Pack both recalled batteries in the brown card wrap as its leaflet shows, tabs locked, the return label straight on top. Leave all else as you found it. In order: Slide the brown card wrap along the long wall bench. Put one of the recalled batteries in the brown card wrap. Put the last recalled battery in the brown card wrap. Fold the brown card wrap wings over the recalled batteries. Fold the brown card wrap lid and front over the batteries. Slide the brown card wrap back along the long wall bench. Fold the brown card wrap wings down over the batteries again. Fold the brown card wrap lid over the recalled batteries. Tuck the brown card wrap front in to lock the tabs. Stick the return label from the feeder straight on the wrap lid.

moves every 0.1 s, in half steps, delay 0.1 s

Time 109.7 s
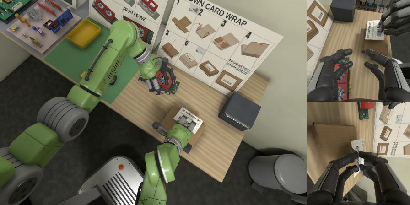C569 R532660283544567560540426554000t519495646i518505646m482506646r482495645e486636173 L514655319558572462449496414030t518523647i518477647m482477646r482523646e439617276

R495518490476500518500 L508528437488506475500
R495520490472500521500 L510528435486502477500
R495516494470500523500 L509524445488500483500
R498512498468500523500 L508518459491500489500
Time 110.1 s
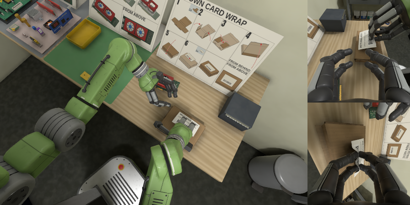C569 R531664282536580549547439564000t519495646i518505646m482506646r482495645e488634179 L517660307567558454444500417030t518523647i518477647m482477646r482523646e435623269

R500506500468500525500 L507514469493500491500
R500508500468500525500 L507514471495500490500
R502508500470500523500 L507514471495500492500
R500508500470500521500 L505514471495500494500
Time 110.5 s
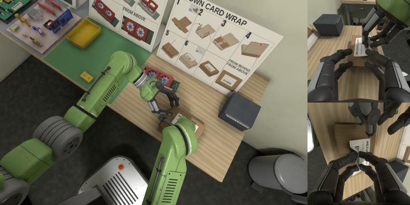C569 R531667281521593529555464575000t519495646i518505646m482506646r482495645e493628192 L519663299571551452444500417030t518523647i518477647m482477646r482523646e433626264

R500508498474500521500 L504514478497500494500
R502508500476500518500 L500518484
R502510500477500516500 L501518490
R502510502479500516500 L499516492
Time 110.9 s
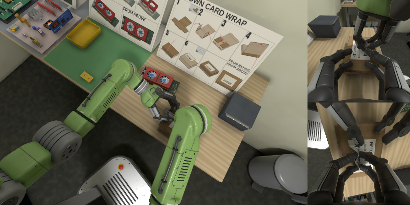C569 R530669281507599510559488580000t519495646i518505646m482506646r482495645e498621204 L520666295573547451444501417030t518523647i518477647m482477646r482523646e432628262

R500508500 L499510494
R498508498494500503500 Lr500500501
R498508496
Lm500500501
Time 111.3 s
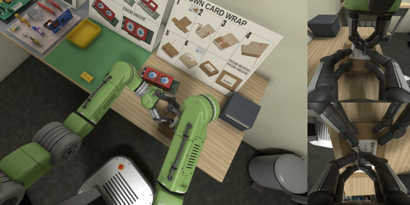C569 R531670281500600501559499581000t519495645i518505646m482506646r482495645e502616210 L520668294574547451444501417030t518523647i518477647m482477646r482523646e431628261

R500500500500500500500
Rt500518490r500528482
hold
R500500498
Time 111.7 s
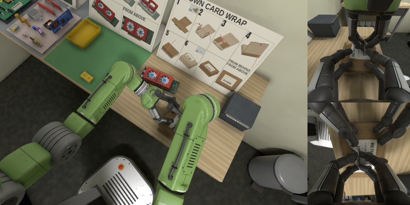C569 R531670281500600500559500581000t519495646i518505646m482506646r482495645e502616210 L520668294573547451444501417030t518523647i518477647m482477647r482523646e431629262

Rt500516492i500474484m500475484r500524485 Lr500501501
R498502498t500507497i500488495m500489495r500511495
R498506496t500499500i500501500m500501500r500499500
Rt500498500i500502500m500502500r500498500
